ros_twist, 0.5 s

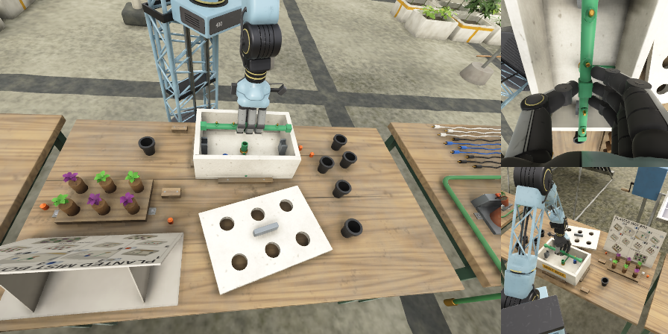R 533 -283 162, 2 -2 -100, 70 -71 3, 19, tips 0 -21 175, 30 18 177, 0 22 178, -30 18 177. Camera 859 -771 716, -30 51 -81, 77 63 12

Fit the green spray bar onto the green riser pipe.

twist: {linear: {x: 0.000, y: -0.001, z: -0.012}, angular: {x: 0.00, y: 0.00, z: 0.00}}
gripper: {position: 0.004}
thumb: {thumb_x: 0.000, thumb_y: 0.000, thumb_z: 0.000}
index: {index_x: 0.000, index_y: 0.000, index_z: 0.000}
middle: {middle_x: 0.000, middle_y: 0.000, middle_z: 0.000}
ring: {ring_x: 0.000, ring_y: 0.000, ring_z: 0.000}
